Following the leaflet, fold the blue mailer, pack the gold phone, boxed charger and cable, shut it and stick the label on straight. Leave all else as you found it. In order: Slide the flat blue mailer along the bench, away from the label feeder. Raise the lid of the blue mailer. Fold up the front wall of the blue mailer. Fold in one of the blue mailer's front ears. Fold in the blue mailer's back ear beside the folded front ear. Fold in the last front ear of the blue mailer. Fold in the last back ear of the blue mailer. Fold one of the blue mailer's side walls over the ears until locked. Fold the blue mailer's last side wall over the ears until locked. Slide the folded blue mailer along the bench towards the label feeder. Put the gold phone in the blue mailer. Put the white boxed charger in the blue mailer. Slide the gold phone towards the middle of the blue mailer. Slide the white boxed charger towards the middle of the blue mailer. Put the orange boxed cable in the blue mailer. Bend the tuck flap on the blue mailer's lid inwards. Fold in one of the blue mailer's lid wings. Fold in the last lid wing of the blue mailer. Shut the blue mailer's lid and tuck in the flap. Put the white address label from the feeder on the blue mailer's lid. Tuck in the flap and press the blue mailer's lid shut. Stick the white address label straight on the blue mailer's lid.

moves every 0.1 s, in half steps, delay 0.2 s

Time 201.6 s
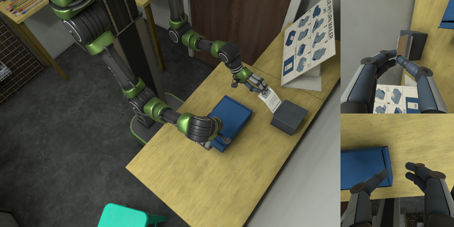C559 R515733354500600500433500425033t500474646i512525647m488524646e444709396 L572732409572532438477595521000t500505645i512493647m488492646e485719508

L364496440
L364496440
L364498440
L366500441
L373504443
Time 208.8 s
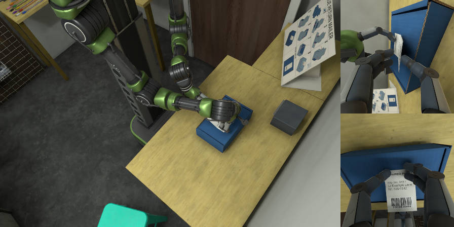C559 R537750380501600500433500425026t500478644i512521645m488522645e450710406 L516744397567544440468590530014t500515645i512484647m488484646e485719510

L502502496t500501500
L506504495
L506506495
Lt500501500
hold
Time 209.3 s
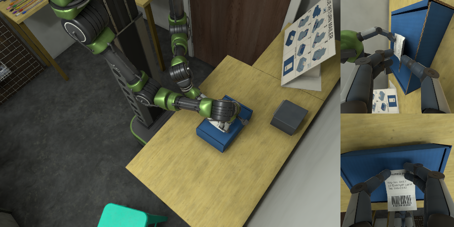C559 R537750380501600500433500425026t500478644i512521645m488522645e450710406 L517745396567544440468590530014t500516645i512484647m488484646e485719510

L502502499t500501501
hold
Lt500502501
hold
hold
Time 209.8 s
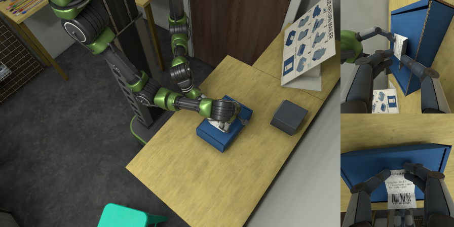C559 R537750380501600500433500425026t500478644i512521645m488522645e450710406 L517745396567544440468590530015t500517646i512484647m488484646e485719509

hold
L500500497505500506500t500501500
L502502496509498511500
L503502495513498515500
L505502493516500515500
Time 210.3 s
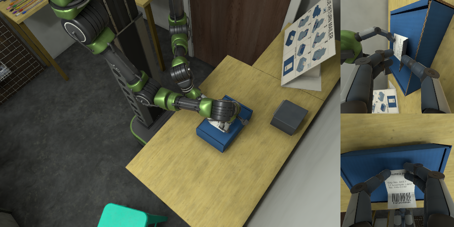C559 R537750380501600500433500425026t500478644i512521645m488522645e450710406 L517745396566546441466589531015t500517646i512484647m488484646e485719508

L505504493516500515500
L505504493514500517500
L505506493514500517500
L506504495514500517500t500504501
hold
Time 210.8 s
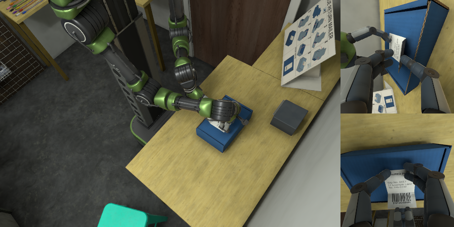C559 R537750380501600500433500425026t500478644i512521645m488522645e450710406 L518746395560559446457581540013t500515645i512484647m488484646e486719502

L505504496506500508500
Lt500500501
L500500500t500499500
hold
hold
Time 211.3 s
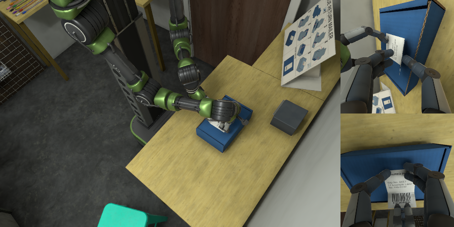C559 R537750380501600500434500425026t500478644i512521645m488522645e450710406 L519746395557564449452577543016t500518646i512484647m488484646e486718498

R494510500 L495502504t500495500i500505500m500504501
R494502500 L494504505t500495500m500504500
R494494500 L492504506t500495500i500505500m500505500
R490484498 L492502506t500495500i500506500m500506500
R480456486t500497501 Lt500495500i500506500
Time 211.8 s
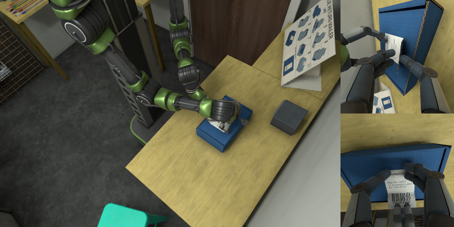C559 R537750380500600500433500425027t500477644i512521646m488522646e450710406 L518747395557565449452576543007t500513646i512489647m488488647e486719499

R467430468m500502501 Lt500495500i500506500m500505500
R450428445i500501500 Lt500498499i500502499m500502499
R436442428t500499500i500501500m500501500 Lt500495497i500504497m500504498
R427458415 Lt500491495i500507496m500507497
R425464409 Lt500489495i500509496m500508497
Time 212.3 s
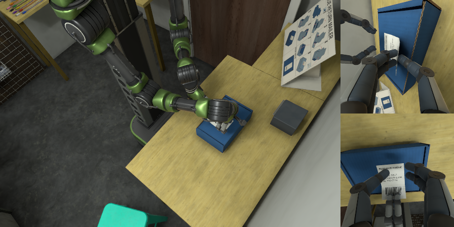C559 R531740373500600500433500425033t500474645i512524647m488525647e448710403 L517747396557564449452576543000t500509645i512493647m488493646e486719500

R424466408 Lt500490496
R426468413
R445476436
R467486465
R485494486
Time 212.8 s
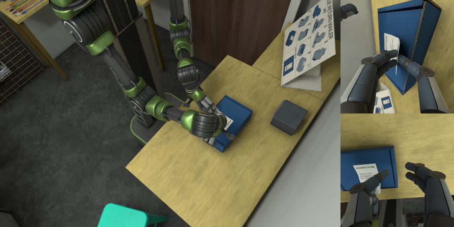C559 R517734355500600500433500426034t500474645i512525647m488525646e445709396 L518747396557564449452576543000t500507645i512494646m488494646e486719500

hold
hold
hold
hold
hold
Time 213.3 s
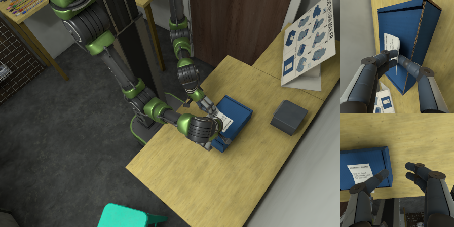C559 R515733353500600500433500425034t500474645i512525647m488525646e444709395 L518747396557564449452576543000t500507645i512494646m488494646e486719500

hold
L497498503
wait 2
L500480500497500497500
L504462499495500494500
L509446495492500491500
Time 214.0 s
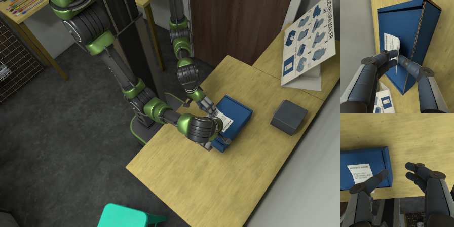C559 R515733353500600500433500425034t500474645i512525647m488525646e444709395 L518747396557564449452576543000t500507645i512494646m488494646e486719500

L512440492491500489500
L514438488491500489500
L515438487490500488500t500492496i500507497m500508496
L517438486490500488500
L518442484488500486500
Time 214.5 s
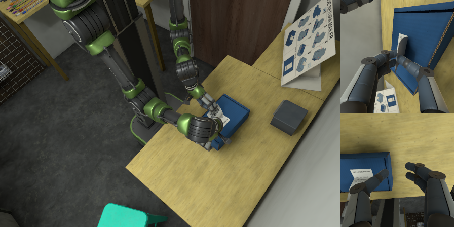C559 R515733353500600500433500425034t500474645i512525647m488525646e444709395 L520737394560558446457581539000t500507645i512494646m488494647e486718498

L521444482486500483500
L523448481484500482500
L520462486487500485500
hold
hold
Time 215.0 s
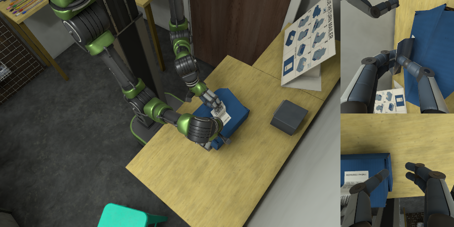C559 R515733353500600500433500425034t500474645i512525647m488525646e444709395 L524726390566548441465588532000t500507644i512494646m488494646e486718496

hold
hold
Rt500495500i500505500m500504500 L520470499499510508500
R496496501497500497500t500487500i500513500m500513500 L540442495499520517500
R477490498488502486500t500480500i500520500m500520500 L565422489497530524500
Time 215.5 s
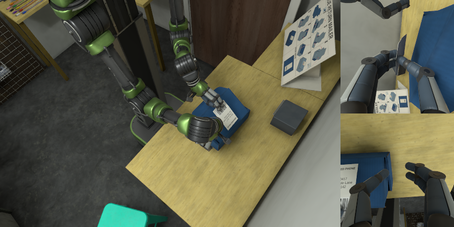C559 R515733353500600500433500425034t500474645i512525647m488525646e444709395 L525724389567544440468590530000t500507644i512494646m488494646e487718496

R456480495475506474500t500478500i500522500m500523500 L579426485495538528500
R438472495466508463500m500516500 L589452481493544529500
R429468497462506459500 L594484480491548529500
R440470504464494457500 L594520480487550527500
R457474511468482459500 L594548480484550527500
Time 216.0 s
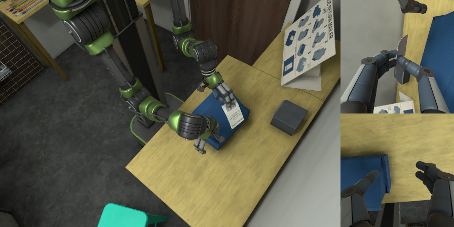C559 R509731352513598488431500427084t500448645i512550647m488550647e433715404 L538713385543552427460584536000t500507644i512494646m488494646e495716486

R472478516472470461500 L589570481481548527500
R480482520475464461500 L584582481481546527500
R483484520476460463500 L578588483478544527500
R483484520476460463500 L571592484478544527500
R484484521476460463500 L563592488477544528500
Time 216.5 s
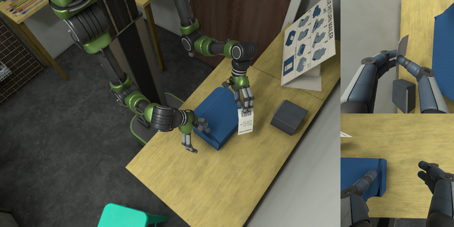C559 R502726354543586473443502418087t500447645i512551647m488552647e420718415 L555724381507548413458581541000t500507644i512494646m488494646e507713483

R484484521476458463500 L553588491472544529500
R484484521476458463500 L541582496468540530500
R486484520476460463500 L530572501465536530500
R486486517479464466500 L518556506467530526500
R489488515482468470500 L508542509470524523500
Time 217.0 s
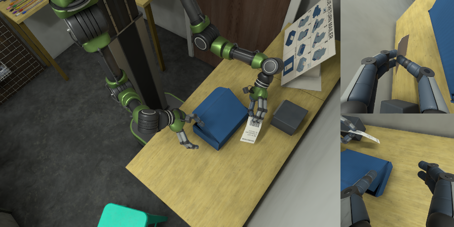C559 R500723357567570475466500406087t500447645i512551647m488552647e415719421 L564740378475532409455580541000t500507644i512494646m488494646e521707478

R490490513484472475500 L501532510473518521500
R490490513484472475500 L498522510479512515500
R489488515481468472500 L495512507489508509500
R488488513482470473500 L495504504495504504500
Lt500493497i500508496m500508496
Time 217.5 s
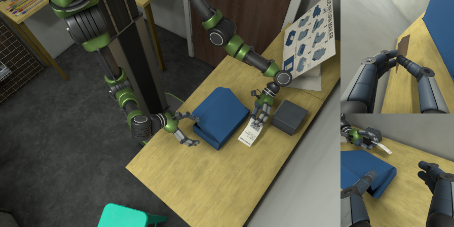C559 R499720360585550485488491401087t500447645i512551647m488552647e413719425 L567748379456506410448579531000t500507644i512494646m488494646e539692469

L497498503
hold
hold
hold
R501498507
